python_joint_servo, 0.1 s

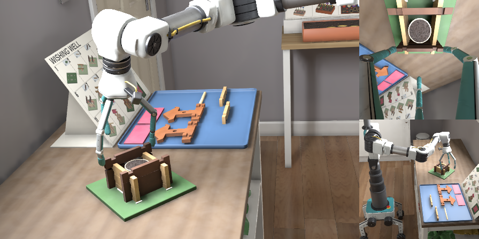R joints 85 19 -87 85 69 -95 50, 694 -69 892, 16 -18 -97, 96 27 11, 129, tips 0 -74 199, 65 40 199, -53 31 201. Torso joints 330. Base. Camera 315 948 1383, 20 -90 -38, -98 -18 -10
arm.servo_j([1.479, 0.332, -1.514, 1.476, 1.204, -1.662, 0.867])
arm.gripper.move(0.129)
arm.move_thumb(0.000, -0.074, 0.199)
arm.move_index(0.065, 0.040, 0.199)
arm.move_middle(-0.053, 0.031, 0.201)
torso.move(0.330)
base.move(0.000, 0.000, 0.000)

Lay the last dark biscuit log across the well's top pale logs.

arm.servo_j([1.477, 0.334, -1.515, 1.478, 1.203, -1.661, 0.868])
arm.gripper.move(0.114)
arm.move_thumb(0.000, -0.065, 0.200)
arm.move_index(0.055, 0.026, 0.200)
